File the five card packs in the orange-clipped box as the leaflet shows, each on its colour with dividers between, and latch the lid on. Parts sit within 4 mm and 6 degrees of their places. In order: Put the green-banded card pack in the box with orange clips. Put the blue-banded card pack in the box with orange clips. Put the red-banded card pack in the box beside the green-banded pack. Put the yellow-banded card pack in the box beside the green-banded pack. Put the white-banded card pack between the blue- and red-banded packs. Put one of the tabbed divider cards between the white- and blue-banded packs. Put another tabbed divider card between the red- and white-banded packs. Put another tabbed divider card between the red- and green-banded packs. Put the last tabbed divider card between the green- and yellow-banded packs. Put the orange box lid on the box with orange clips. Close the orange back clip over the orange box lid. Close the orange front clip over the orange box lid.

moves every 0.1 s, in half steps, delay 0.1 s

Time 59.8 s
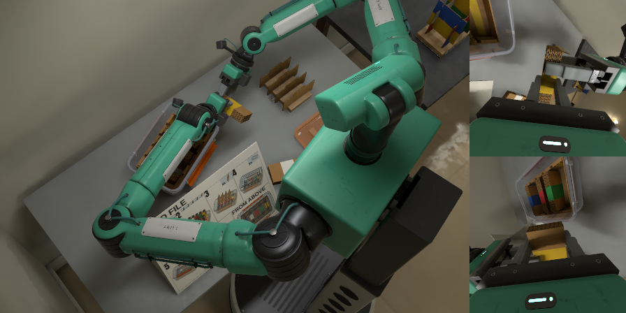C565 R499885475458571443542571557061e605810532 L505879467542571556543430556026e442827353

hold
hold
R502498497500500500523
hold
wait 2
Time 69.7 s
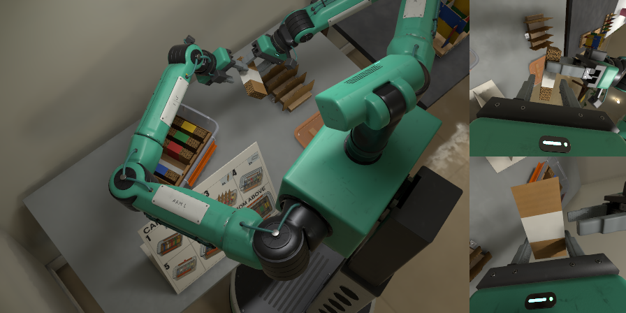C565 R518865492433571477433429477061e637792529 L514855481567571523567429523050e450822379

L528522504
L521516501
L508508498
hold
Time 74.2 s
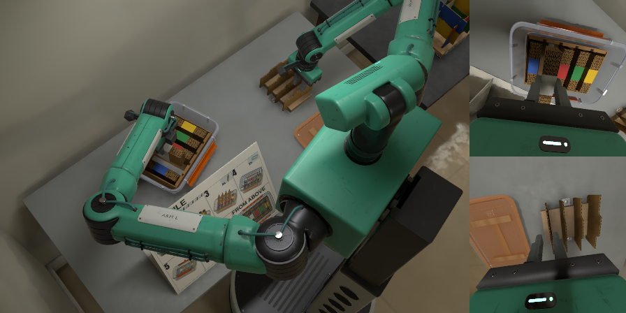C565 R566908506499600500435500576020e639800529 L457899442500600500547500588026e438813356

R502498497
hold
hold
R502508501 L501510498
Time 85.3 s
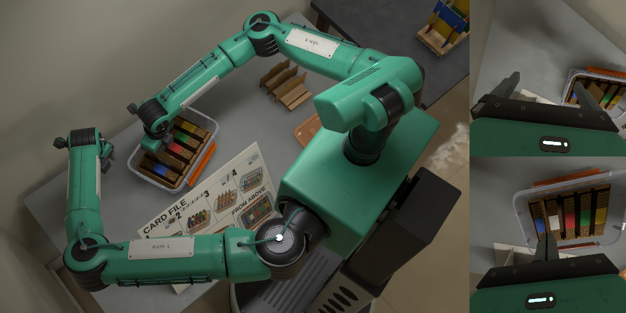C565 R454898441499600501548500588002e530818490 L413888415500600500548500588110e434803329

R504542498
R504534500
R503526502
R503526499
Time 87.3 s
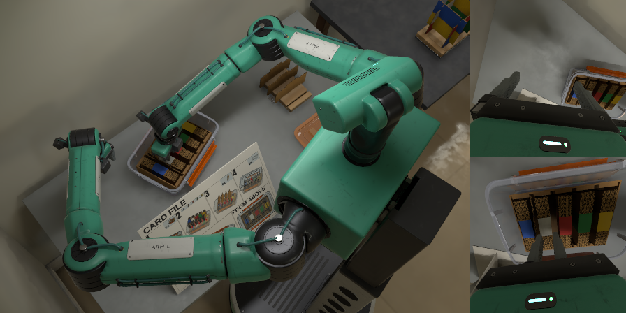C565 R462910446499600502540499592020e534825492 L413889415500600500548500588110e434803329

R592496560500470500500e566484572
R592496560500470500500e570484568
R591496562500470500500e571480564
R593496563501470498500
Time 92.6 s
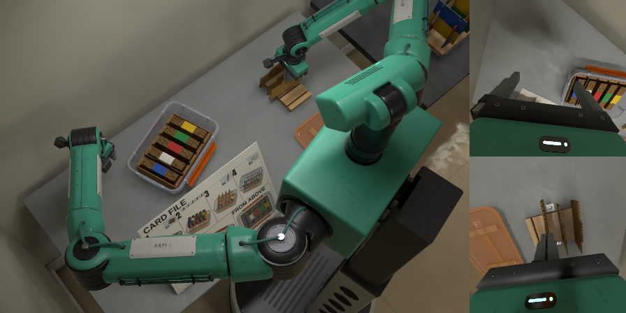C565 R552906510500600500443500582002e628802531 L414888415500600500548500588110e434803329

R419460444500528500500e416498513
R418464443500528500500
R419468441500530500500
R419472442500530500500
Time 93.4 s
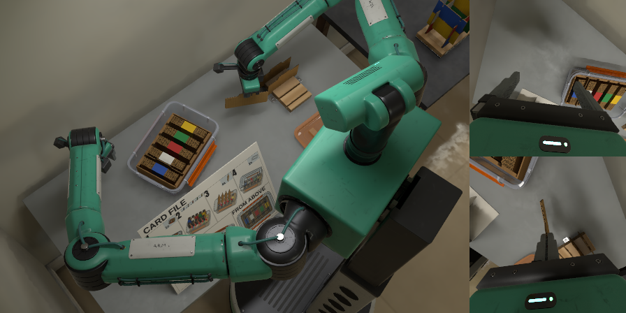C565 R515894487500600500484500599002e589804531 L414888415500600500548500588110e434803329

R416486442500528500500e404518472
R416488442500530500500e403514467
R414490441499530502500
R414490441499530502500
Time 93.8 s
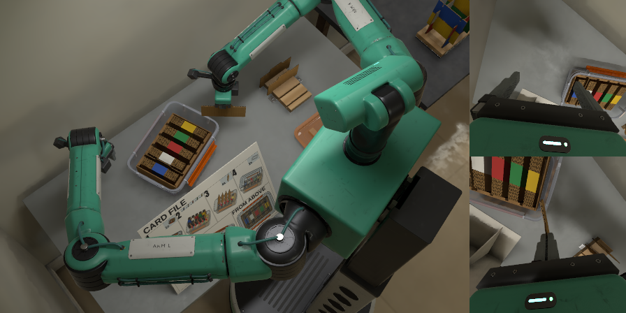C565 R499892476500600501503499600002e574806526 L414888415500600500548500588110e434803329

R414494441500530500500
R413498443500528500500
R414504441499530502500e414518441
R418510443499530502500e419516437
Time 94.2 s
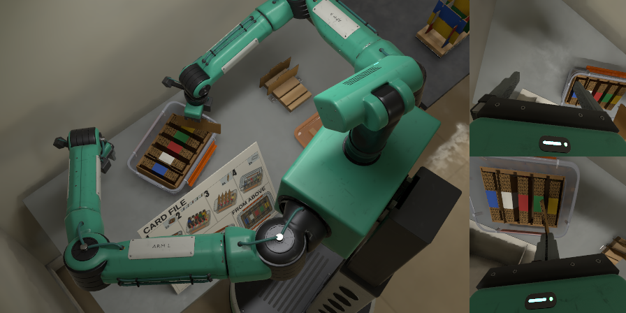C565 R480892464500600500525500597002e555810516 L413888415500600500548500588110e434803329

R418514446499528502500
R424516447499526502500
R443514459502520501500
R466508476502512501500
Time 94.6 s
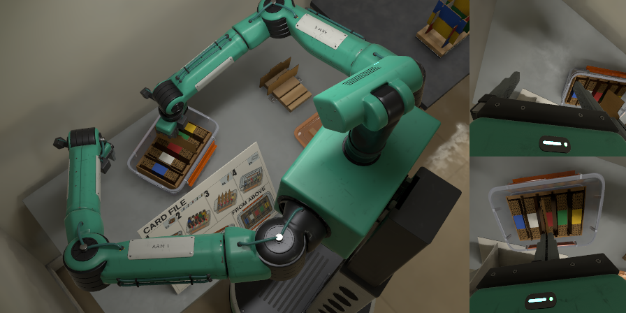C565 R463895452500600500544500590002e540815503 L413888415500600500548500588110e434803329

R485502490499506502500 L504496500
R498500499499502502500
hold
hold
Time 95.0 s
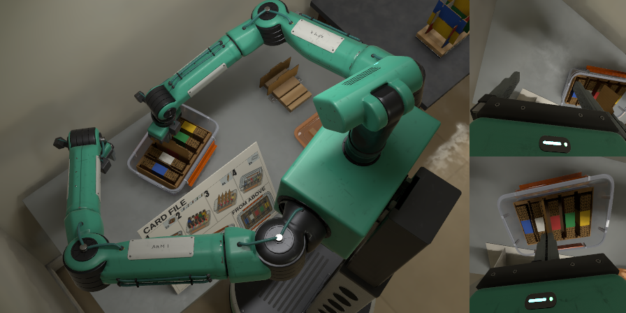C565 R459896450499600500547500588002e536816498 L414888415500600500548500588110e434803329

hold
hold
R503498502
R505498503
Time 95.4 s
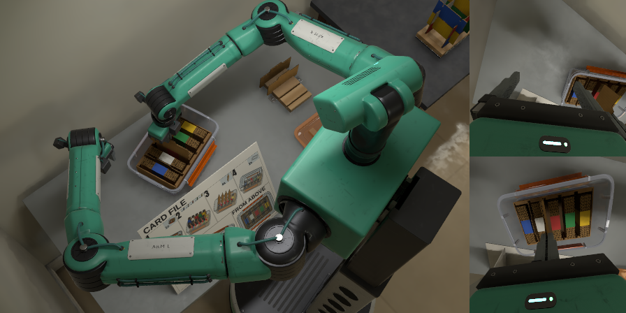C565 R459896450499600500547500588002e536816498 L413888414500600500548500588110e434803329

hold
hold
hold
R504514498503502499500
R502530497
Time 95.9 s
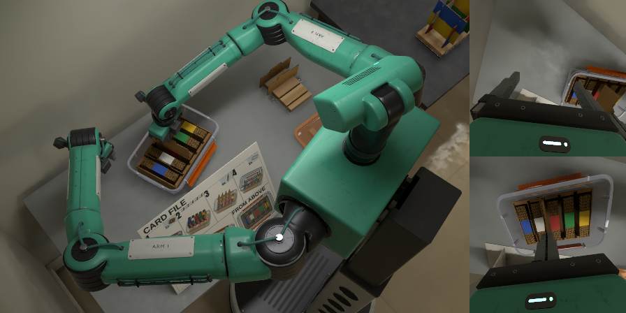C565 R459896451499600500548500588002e536817498 L414888415500600500548500588110e434803329

R502540497
R504540498e492516486
R506534499e494516487
R503526499
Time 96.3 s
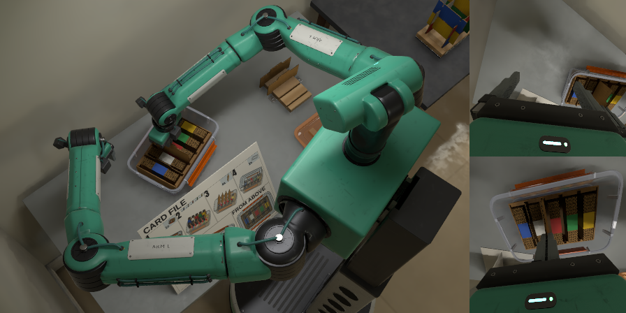C565 R459904450500600502548499588002e535820496 L413888415500600500548500588110e434803329

R503528499
R502532501
R503538499
R503540499
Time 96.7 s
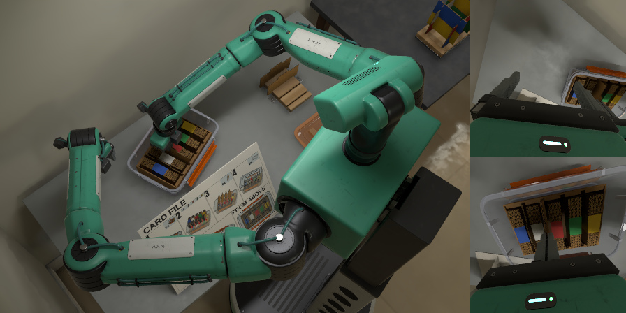C565 R459911450500600502548499588002e535825493 L414888415500600500548500588110e434803329

R503532499
R504520500500502500518
R503508499
R503502499
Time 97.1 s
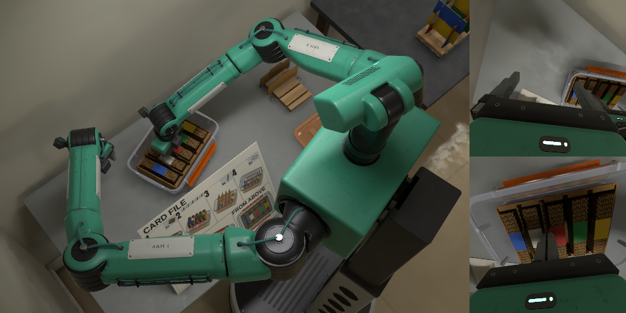C565 R459918450500600502548499588003e535828491 L413888415500600500548500588110e434803329

hold
hold
hold
R503482502
R507466504502498501500e499476513
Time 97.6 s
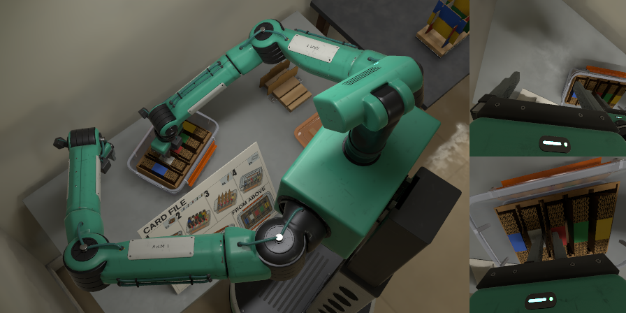C565 R459918450500600502549499587020e535828491 L413888415500600500548500588110e434803329

R530460524502488501500
R556464542500480500500
R577476558498474499500
R587488564498468499500e565478569
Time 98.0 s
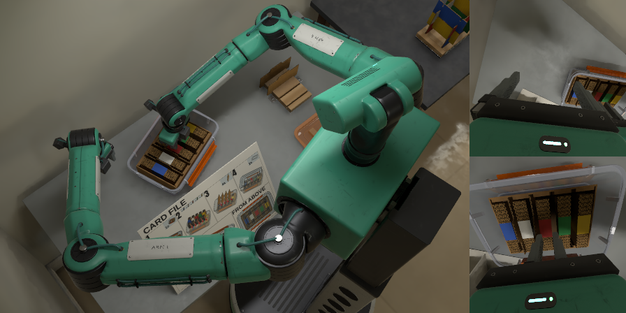C565 R469910457500600502537498593020e543822503 L413888415500600500548500588110e434803329

R590496567500466500500e570478565
R589496566500468500500e573478560
R589496566500468500500
R587496564500468500500
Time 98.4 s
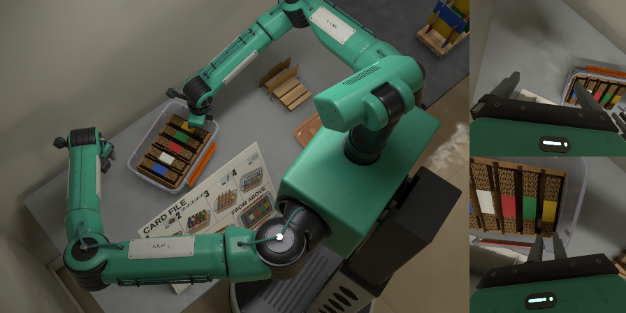C565 R486910470500600502517499599020e555818514 L414888415500600500548500588110e434803329

R589496566500468500500
R590496567499468497500e582474542
R588496567501468498500e581472537
R587496564500468500500e584474532
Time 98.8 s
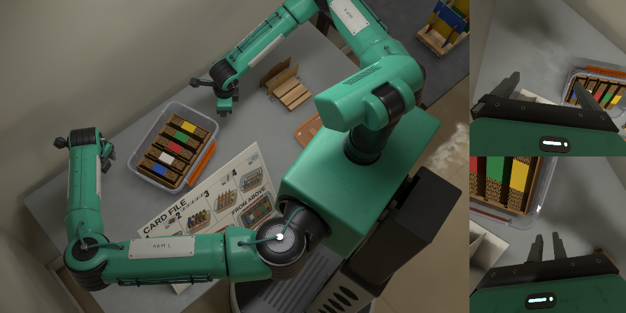C565 R504909484500600501493499600020e573813525 L414888415500600500548500588110e434803329

R589496566500468500500e587476527
R587496564500468500500e592476523
R589496566500468500500e591476517
R588496567500468500500e590476512
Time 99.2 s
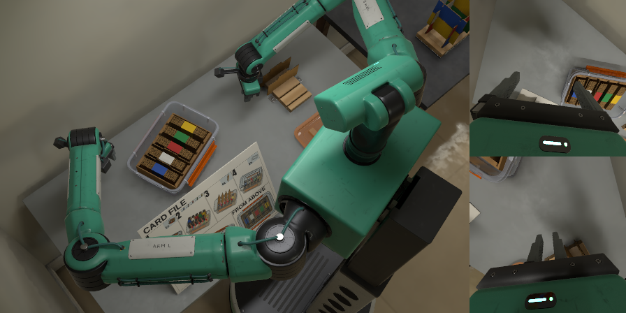C565 R523909498499600501469499595020e593807531 L414888415500600500548500588110e434803329

R588496567500468500500e588476506
R587496564501468498500
R585496563501468498500
R581496559500470500500
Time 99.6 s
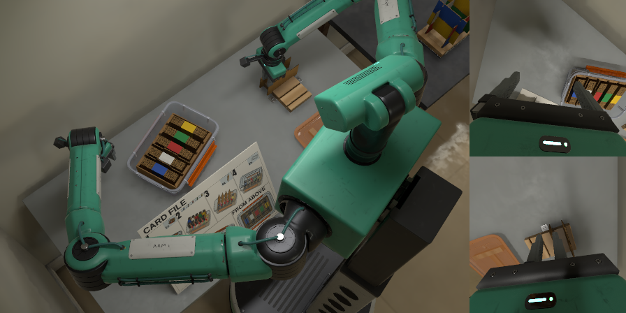C565 R544908514500600500445500583020e618801533 L414888415500600500548500588110e434803329

R561496546500478500500
R538496529500486500500
R518498513
R506498502501498498500
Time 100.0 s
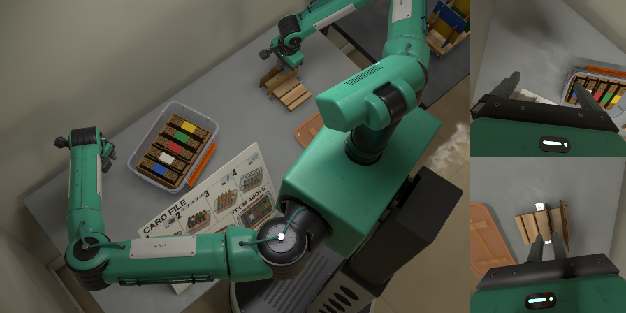C565 R553908521500600500436500577020e628800531 L414888415500600500548500588110e434803329

hold
hold
R501498498
hold
R502504501
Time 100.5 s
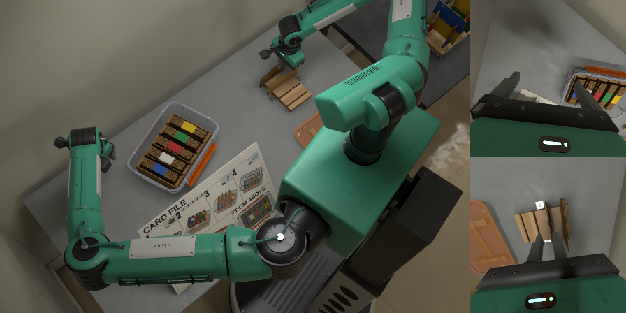C565 R553908521500600500435500576020e628799531 L414888415500600500548500588110e434803329

R504514505
R505526508500498500500
R505538510
R504542509e476510504
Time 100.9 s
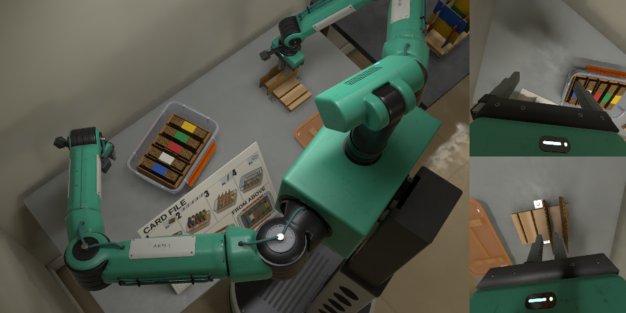C565 R554912523500600500435500576020e628801531 L414888415500600500548500588110e434803329

R502534504
R501520498
R502508497
hold
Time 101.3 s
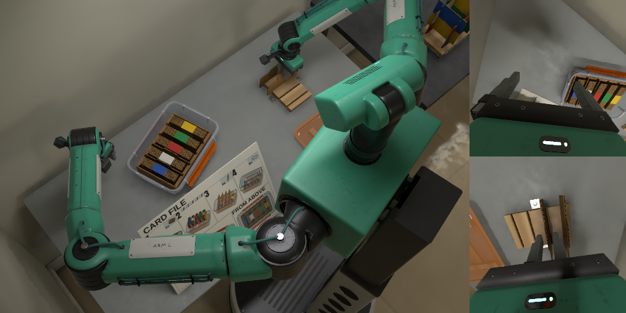C565 R554919524500600500435500576020e624803532 L414888415500600500548500588110e434803329

hold
R501498498499500502480
hold
hold
hold
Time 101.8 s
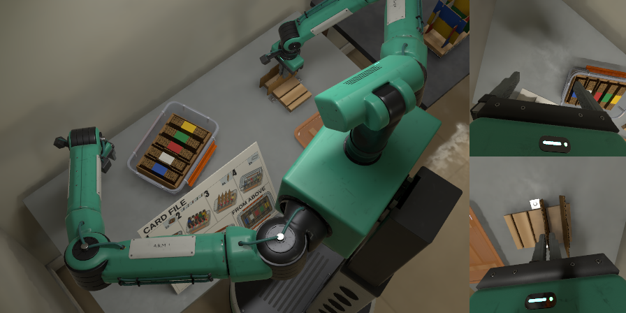C565 R554919524500600500435500576002e624803532 L414888415500600500548500588110e434803329

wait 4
R499496497
hold
hold
hold
R501484498
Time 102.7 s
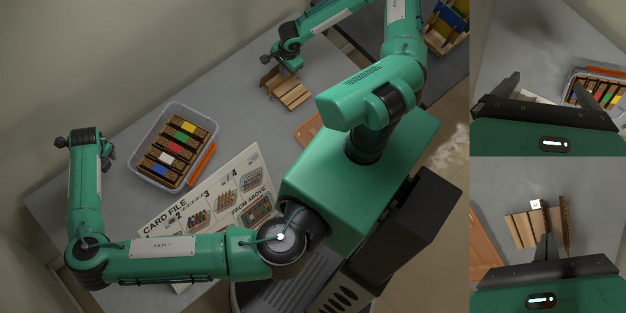C565 R554918524500600500435500576002e624803532 L414888415500600500548500588110e434803329

R498466496
R480448483503508499500
R458438466503518499500
R437440453500526500500
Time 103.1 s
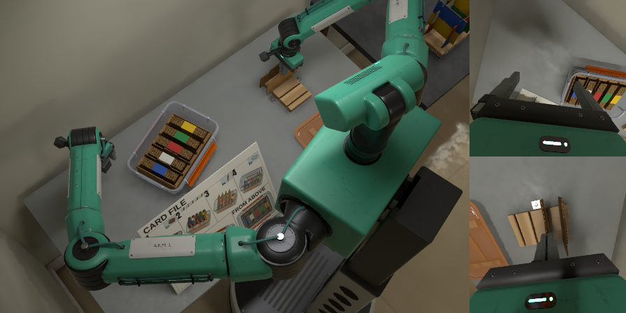C565 R551911522500600501438499578002e624800532 L414888415500600500548500588110e434803329

R428450445498530499500e435494509
R421456441498532499500e419494508
R420460440500534500500
R421468438500534500500
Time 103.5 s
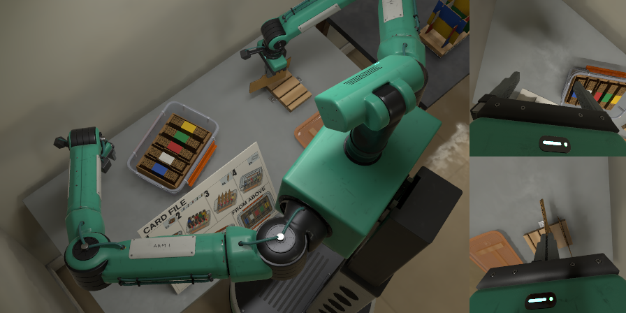C565 R537901512500600500454500589002e614799533 L414888415500600500548500588110e434803329

R419472437500532500500
R418476439500532500500e404508491
R416480438499532502500e404506487
R416482435499532502500e403510481
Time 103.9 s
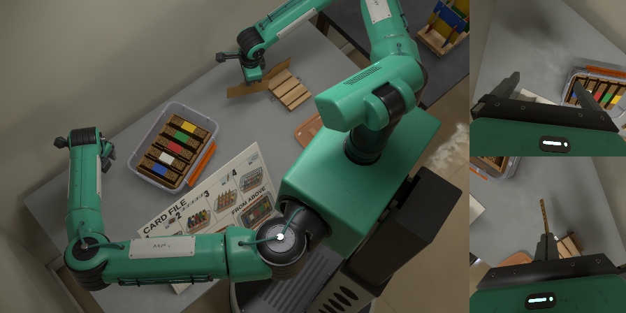C565 R517895498500600501480500598002e591801532 L414888415500600500548500588110e434803329

R416484435500532500500e403512477
R417486436500532500500e401510470
R416488438499532502500
R416492438499534502500
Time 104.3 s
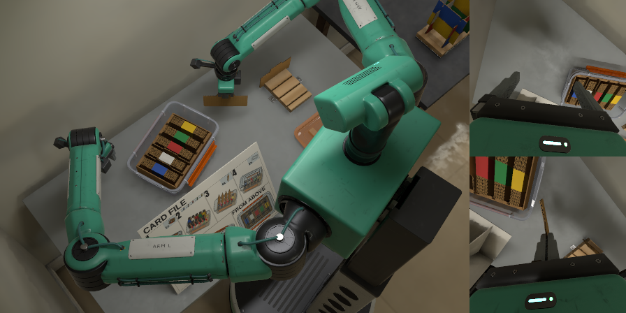C565 R501892486500600500501500600002e576802528 L414888415500600500548500588110e434803329

R416496438500534500500
R417504436500532500500
R418508439499532502500e413522443
R421514441499532502500e418522439
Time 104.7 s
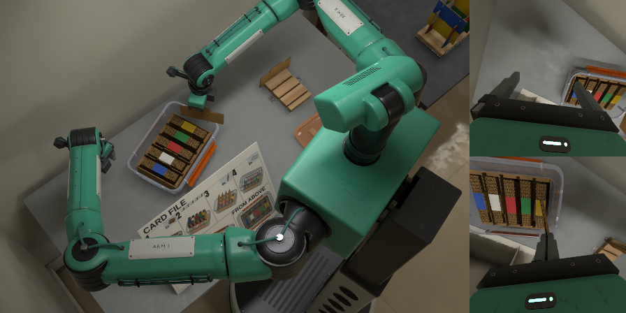C565 R482892472500600500525500597002e557806518 L414888415500600500548500588110e434803328

R427518444500530500500e425522439
R445516456500522500500
R465508473501514503500
R486502489
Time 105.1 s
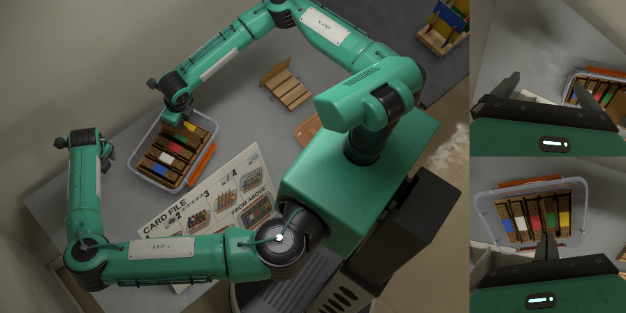C565 R466896460500600500546500589002e541811505 L413889414500600500548500588110e434803328

hold
R503498502500500500500
hold
R503500499
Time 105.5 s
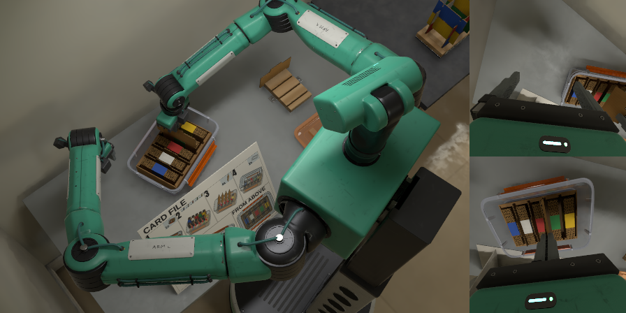C565 R465896460499600500548500588002e540811505 L414888415500600500548500588110e434803328

R504514498
R504528498503502499500
R504540498
R503540499
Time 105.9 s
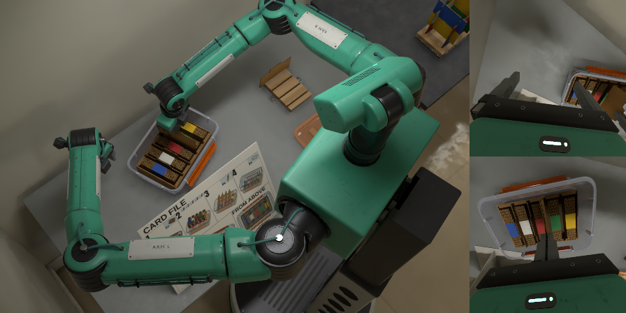C565 R465899459500600501548499588002e540813504 L414888415500600500548500588110e434803328

R504534500
R503526499
R503526499
R503532499
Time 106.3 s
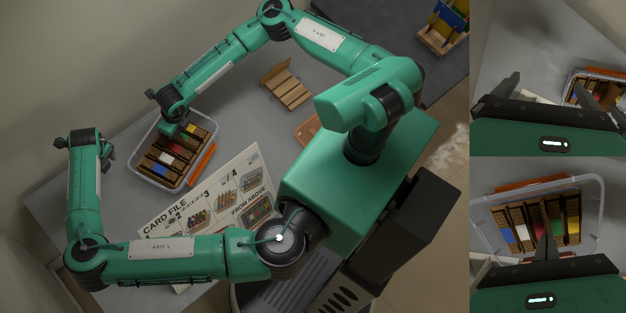C565 R465907459500600502548498588002e540818502 L413888415500600500548500588110e434803328

R503538499e495520485
R503542499e495522482
R503532499e497520486
R503520499500500500518
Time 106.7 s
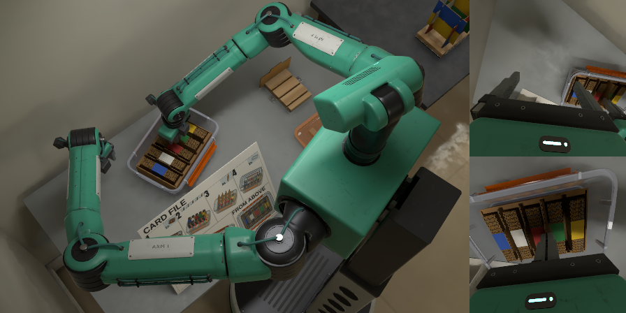C565 R465916459500600502548498588002e539823499 L413888415500600500548500588110e434803329

R504508500
hold
hold
hold
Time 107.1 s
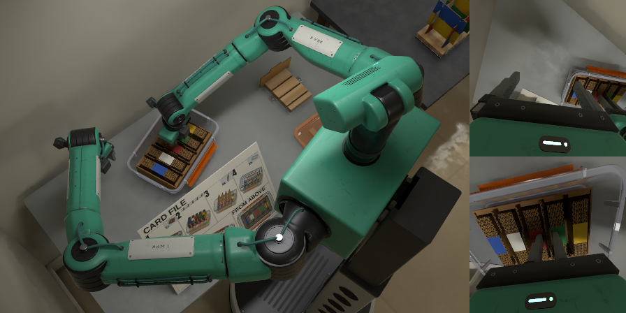C565 R465918459500600502548498588020e539824498 L414888415500600500548500588110e434803329

hold
hold
hold
R503498502
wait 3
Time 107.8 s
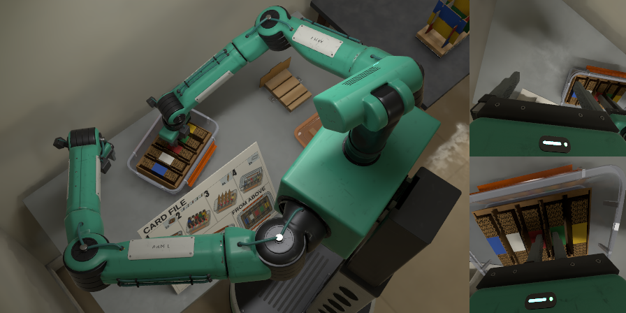C565 R465918460500600502548498588020e539824498 L414888415500600500548500588110e434803329

R503482499
R507466504
R530460524500488500500
R556464547499476502500e546470555
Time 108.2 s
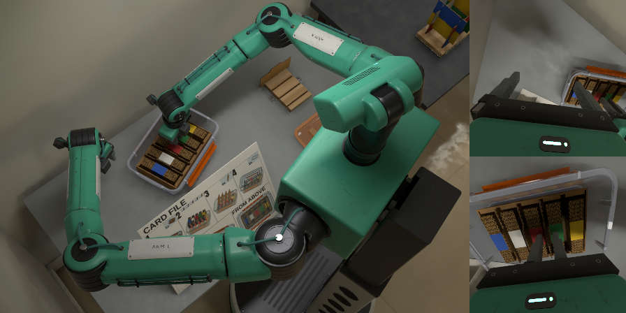C565 R466914460500600502547498588020e539822500 L413888415500600500548500588110e434803329

R575476564499470502500e561468565
R584488570500466500500e568474562
R587496572500464500500e577484558
R586496571500464500500e580484553
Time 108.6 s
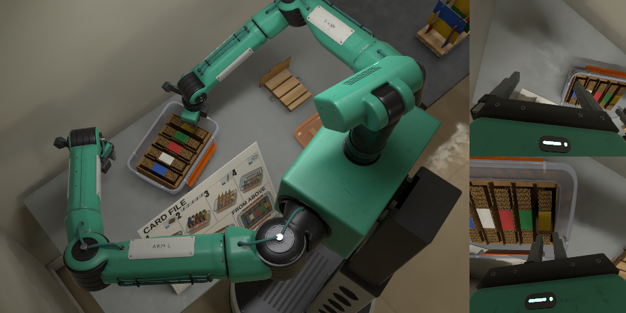C565 R481910474499600502526498597020e552815513 L414888415500600500548500588110e434803329

R586496571500464500500e581480549
R584496570498464499500e578478542
R585496571499466497500e578476538
R587496572501466498500e583478534
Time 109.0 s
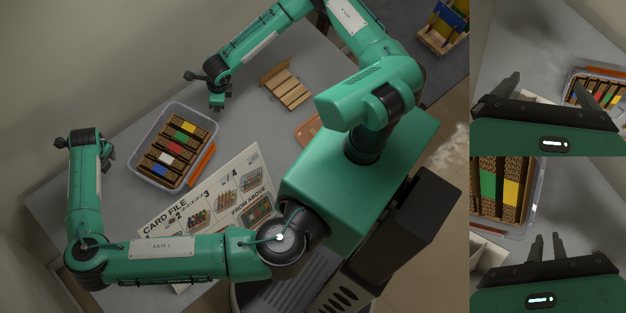C565 R502909491500600501496499600020e574809526 L414888415500600500548500588110e434803328

R584496570500464500500e586482528
R586496571500464500500e587478524
R586496571500464500500e585480518
R585494571500464500500e587476515
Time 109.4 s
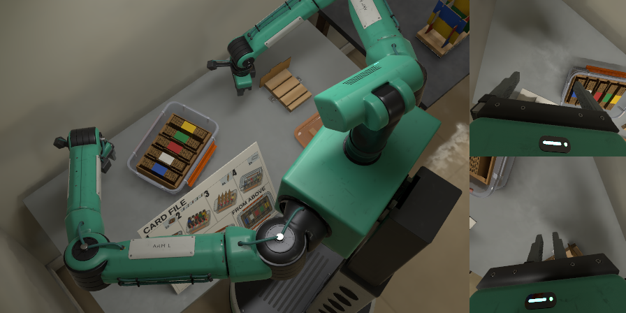C565 R517909504500600501473499596020e589806531 L414888415500600500548500588110e434803329

R586496571500464500500
R583496571500464500500
R582496568500466500500
R578496564500468500500
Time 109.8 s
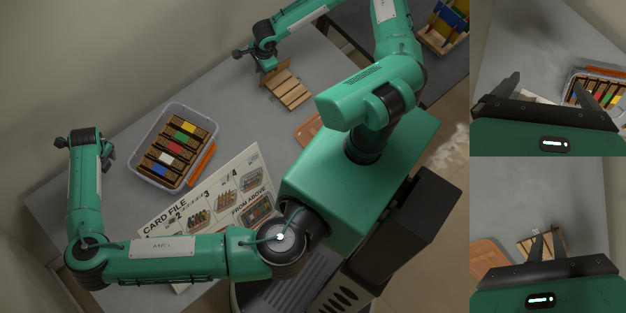C565 R537908521500600500446500584020e613800533 L414888415500600500548500588110e434803329

R560496547500474500500e552484497
R539496532503482499500
R516496515
R506498502
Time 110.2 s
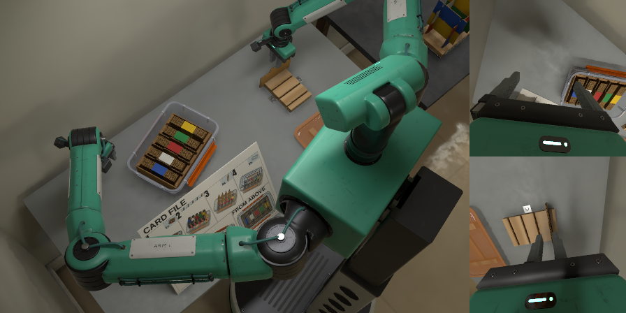C565 R547908529500600500435500576020e622798533 L414888415500600500548500588110e434803329

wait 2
R501498498
hold
R499498497
hold
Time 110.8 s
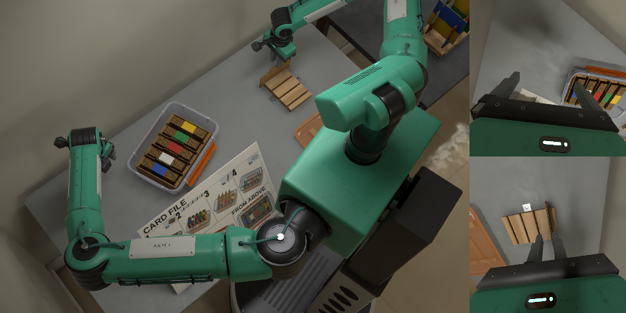C565 R547908529500600501435500576020e622798533 L414888415500600500548500588110e434803329

R499498497
hold
hold
hold
R502508504
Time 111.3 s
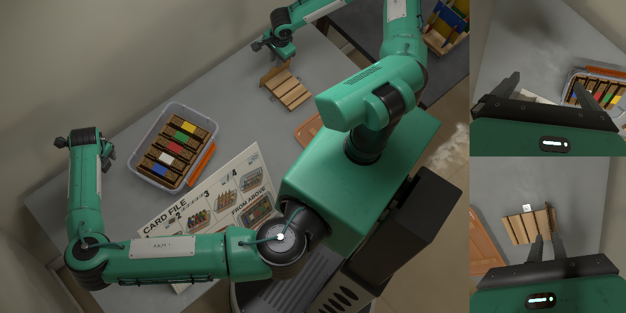C565 R546908529500600501435500576020e622798533 L414888415500600500548500588110e434803329

R505520508
R505534510500498500500
R505542510
R505538508
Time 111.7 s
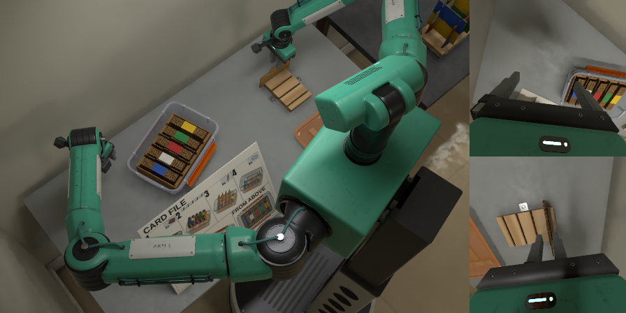C565 R547915531500600500435500576020e620801533 L414888415500600500548500588110e434803329

R503528502500500500500
R501514498
R499502497
hold
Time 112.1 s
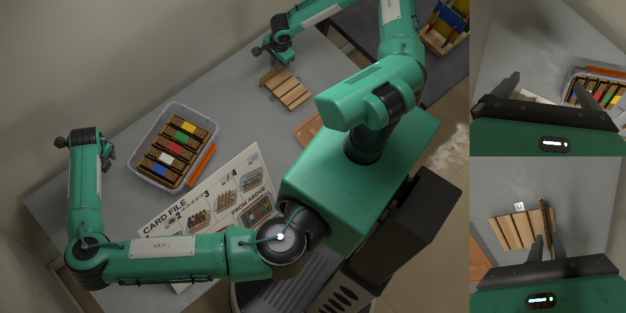C565 R547919532500600500435500576020e618803533 L414888415500600500548500588110e434803329

R501498498500500500480
R501498498
hold
hold
hold
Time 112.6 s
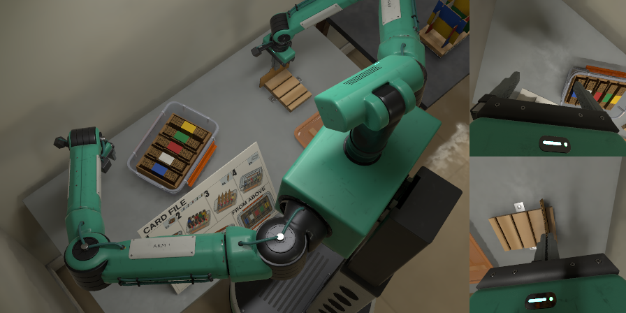C565 R547919532500600500435500576002e618803533 L414888415500600500548500588110e434803329

hold
R501482498
R498464496500502500500
R480446483500510500500e493478503
R459436464500520500500
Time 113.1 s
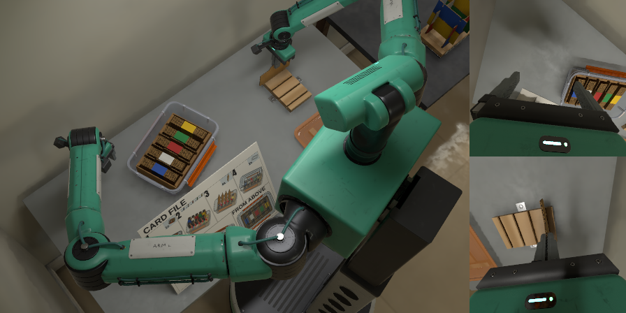C565 R546912530500600500437500578002e619801533 L414888415500600500548500588110e434803329

R441436451500528500500
R430446442500534500500
R426454437500536500500
R423462435500536500500e423494501
